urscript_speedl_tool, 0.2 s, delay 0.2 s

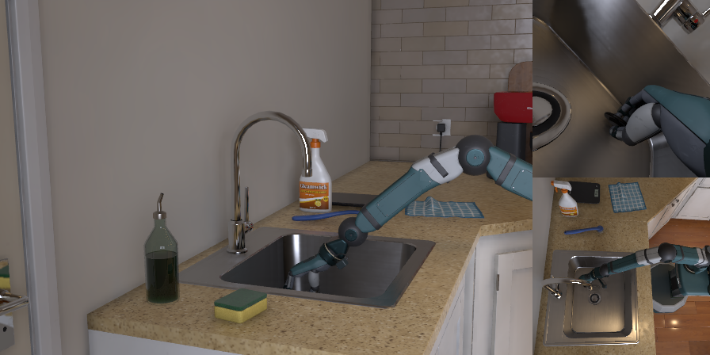R 83 622 1726, -10 99 3, -96 -11 26, 12, tips 16 36 123, 21 62 125, 4 63 125. Camera 1387, 0 16 99, 100 1 0

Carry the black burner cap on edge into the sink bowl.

speedl(in_tool([0.001, -0.014, 0.001, 0.06, 0.01, 0.00]), a=5)
rq_move(157)
set_thumb([-0.005, -0.020, 0.005])
set_index([0.000, 0.013, 0.005])
set_middle([0.000, 0.023, 0.005])
